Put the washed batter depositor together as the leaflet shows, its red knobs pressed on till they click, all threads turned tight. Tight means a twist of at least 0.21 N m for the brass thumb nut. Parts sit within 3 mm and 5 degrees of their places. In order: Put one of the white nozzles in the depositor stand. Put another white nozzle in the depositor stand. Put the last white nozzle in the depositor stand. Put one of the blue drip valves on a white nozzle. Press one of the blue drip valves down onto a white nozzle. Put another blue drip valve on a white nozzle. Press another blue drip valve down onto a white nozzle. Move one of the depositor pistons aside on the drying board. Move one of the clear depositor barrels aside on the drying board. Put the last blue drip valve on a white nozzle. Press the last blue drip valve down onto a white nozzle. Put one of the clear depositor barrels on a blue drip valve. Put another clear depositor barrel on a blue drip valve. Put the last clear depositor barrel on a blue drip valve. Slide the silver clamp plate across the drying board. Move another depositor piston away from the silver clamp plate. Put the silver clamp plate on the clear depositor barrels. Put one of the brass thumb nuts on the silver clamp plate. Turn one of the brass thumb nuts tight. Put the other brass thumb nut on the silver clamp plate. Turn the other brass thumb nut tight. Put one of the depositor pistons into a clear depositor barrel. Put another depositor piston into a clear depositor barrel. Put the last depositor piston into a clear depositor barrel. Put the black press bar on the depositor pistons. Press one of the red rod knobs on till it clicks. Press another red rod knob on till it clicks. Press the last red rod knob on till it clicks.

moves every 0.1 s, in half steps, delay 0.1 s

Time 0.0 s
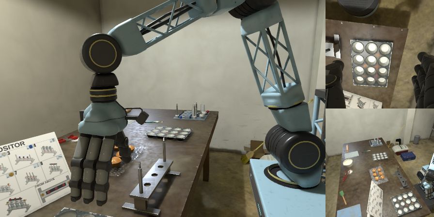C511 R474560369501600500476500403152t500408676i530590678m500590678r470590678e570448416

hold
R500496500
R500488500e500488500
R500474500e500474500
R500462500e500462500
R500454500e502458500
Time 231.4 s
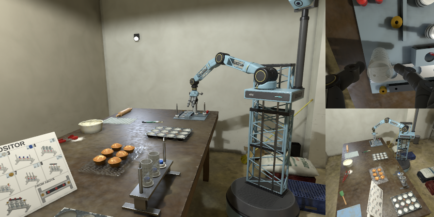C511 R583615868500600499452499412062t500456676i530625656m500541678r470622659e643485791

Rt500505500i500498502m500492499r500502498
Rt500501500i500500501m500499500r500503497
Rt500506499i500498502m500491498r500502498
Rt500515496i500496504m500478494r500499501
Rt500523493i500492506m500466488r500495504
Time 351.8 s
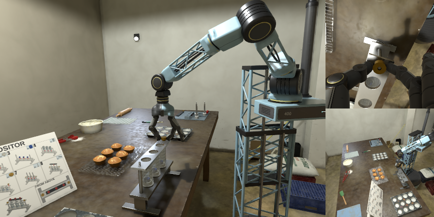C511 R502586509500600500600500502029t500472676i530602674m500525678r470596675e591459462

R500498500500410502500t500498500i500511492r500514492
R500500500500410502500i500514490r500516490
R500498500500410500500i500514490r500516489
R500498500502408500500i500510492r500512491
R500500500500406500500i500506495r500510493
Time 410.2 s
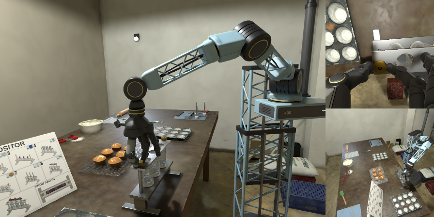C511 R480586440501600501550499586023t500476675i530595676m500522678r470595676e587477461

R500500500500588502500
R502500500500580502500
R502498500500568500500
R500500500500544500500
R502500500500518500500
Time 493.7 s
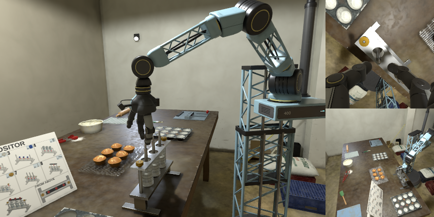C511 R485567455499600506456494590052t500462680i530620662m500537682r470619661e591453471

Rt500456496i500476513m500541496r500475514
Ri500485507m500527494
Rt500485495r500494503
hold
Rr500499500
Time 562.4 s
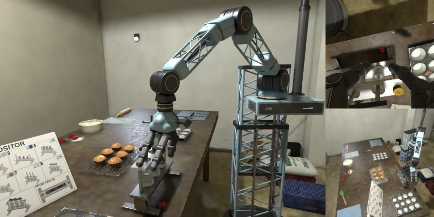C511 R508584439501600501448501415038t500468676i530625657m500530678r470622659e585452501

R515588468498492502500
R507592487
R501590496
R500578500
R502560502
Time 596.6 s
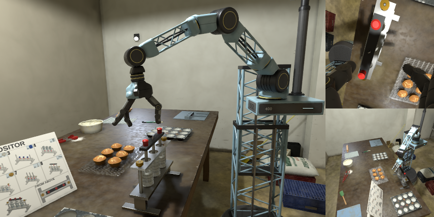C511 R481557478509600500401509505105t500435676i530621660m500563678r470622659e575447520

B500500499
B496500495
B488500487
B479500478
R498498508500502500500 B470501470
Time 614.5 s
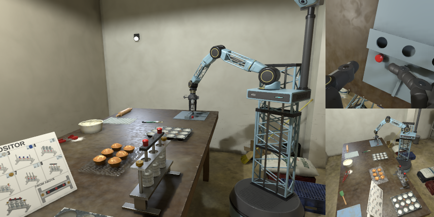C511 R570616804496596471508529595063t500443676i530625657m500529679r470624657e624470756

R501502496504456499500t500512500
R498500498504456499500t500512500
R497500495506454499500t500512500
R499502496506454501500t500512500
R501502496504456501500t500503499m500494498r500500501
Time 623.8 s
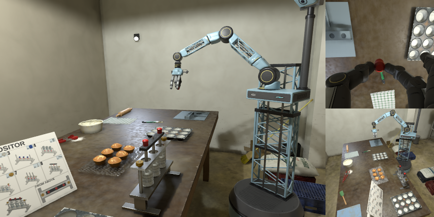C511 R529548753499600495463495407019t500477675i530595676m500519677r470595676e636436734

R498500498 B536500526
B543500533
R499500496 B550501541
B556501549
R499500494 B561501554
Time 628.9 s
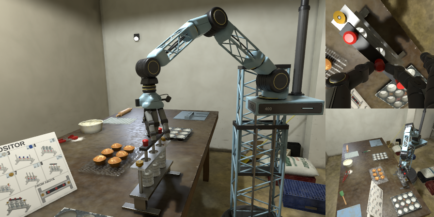C511 R491568474503600496544495410019t500477675i530595676m500519677r470595676e568444541

R502500500497500497500t500529486i500504498m500459477r500504498
R502500502t500538479i500503499m500447463r500503499
R500500502498500500500i500501500m500446463r500501500
R500502498t500537479i500498501m500445462r500498501
Ri500497501r500497501
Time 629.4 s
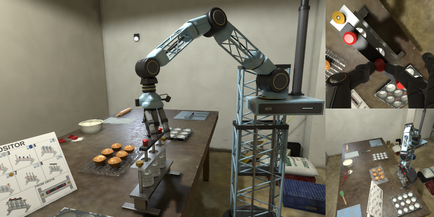C511 R491569474504600494544493410016t500479674i530598675m500519677r470598675e568445542

R500508500
R500512500
R502516500
R502516500
R502522500
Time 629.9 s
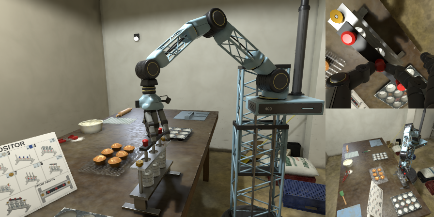C511 R491570474504600494544493410016t500480674i530595676m500519677r470595676e567445542

R500528500
hold
R502526502
hold
hold
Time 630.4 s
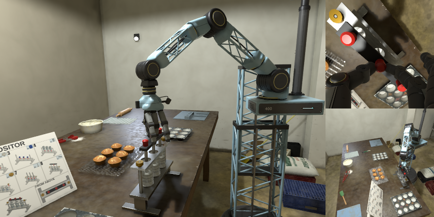C511 R491571474503600494544493410016t500481673i530595676m500520677r470595676e567446542

R502512500504500499500t500533483i500499501m500446465r500499501
R502498500506500501500t500529486i500497501m500452472r500497501
R500488498t500524490i500495502m500459478r500495502
R502480500t500520492i500495502m500466484r500495502
R502480500t500515495m500474489
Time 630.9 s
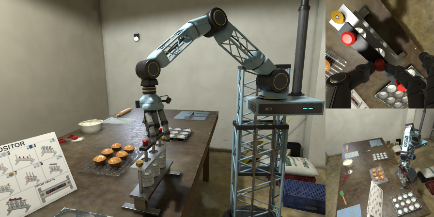C511 R491570474503600496544495410017t500479675i530592677m500519677r470591677e568445541

Rt500512496i500500501m500481492r500500501
Rt500510496i500502499m500483493r500502499
Rt500510496i500503499m500485494r500503499
Rt500509497m500486495r500503498
R500496500i500502499m500487495
R500500500t500508497
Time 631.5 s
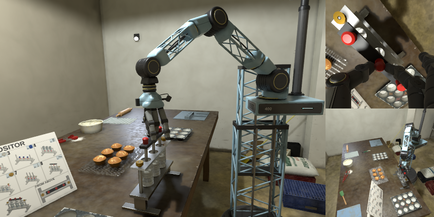C511 R491568474503600496544495410019t500478675i530593677m500520678r470592677e569444541

R500510500i500501499m500488496
R500514500500498500500r500501500
Rm500489496
hold
hold
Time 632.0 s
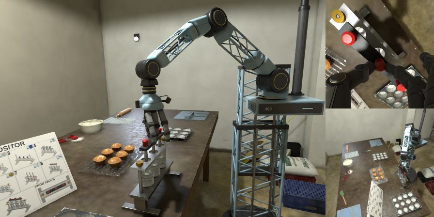C511 R491570474503600496545495411019t500478675i530594676m500520678r470595676e568445540

hold
Rt500504499m500494498
Rt500501500m500499500
Rt500499500m500501500
hold
Rt500499500
Rt500499500m500501500
Rt500495500m500504500
Rt500491500i500514493m500508500r500515492
Rt500493500i500520489m500506500r500517491
Rt500497500r500517490
Rt500499500i500515490r500516489
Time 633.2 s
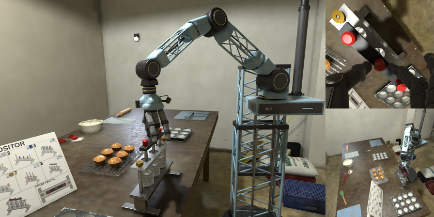C511 R491570474503600496544495411035t500470676i530606671m500528678r470606671e568445540

Ri500512491r500513490
Ri500509493r500509493
Ri500505496
hold
Ri500501499
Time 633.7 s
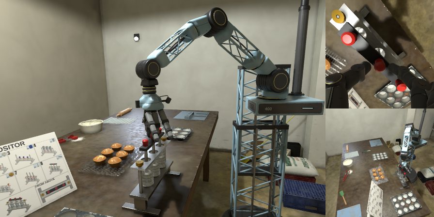C511 R491570474503600496544495411037t500469676i530624658m500529678r470623658e568445540

R500492500r500501499
R500474500
R502454498i500502498
R506440493502500500500
R512438482
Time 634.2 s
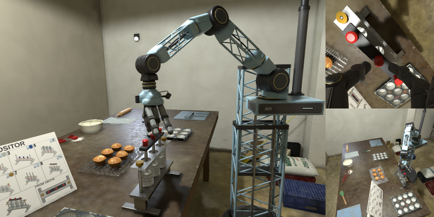C511 R491563474503600496545495411037t500469676i530623659m500529678r470624657e570443541

R519444467504500501500
R522456462505500503500
R517468467
R511480478e506498491
R506492491502500500500e498502498
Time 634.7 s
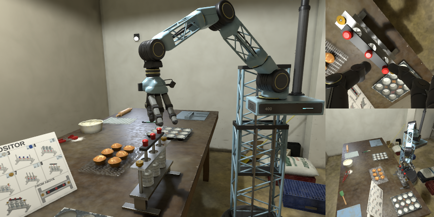C511 R495551466501600499545499410037t500469676i530623659m500529678r470625657e576438537

R502500498
hold
hold
hold
hold
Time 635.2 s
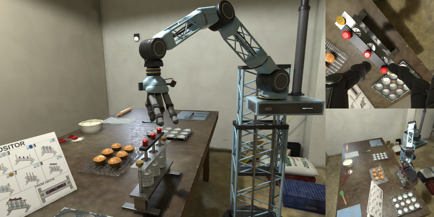C511 R496551465501600500545500410037t500469676i530623659m500529678r470625657e576438536

hold
hold
hold
hold
hold
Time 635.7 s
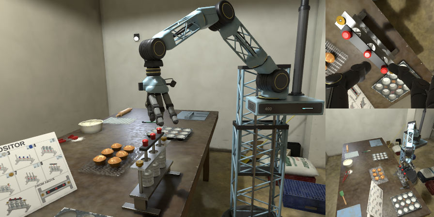C511 R496551465501600500545500411037t500469676i530623659m500529678r470625657e576438536

done
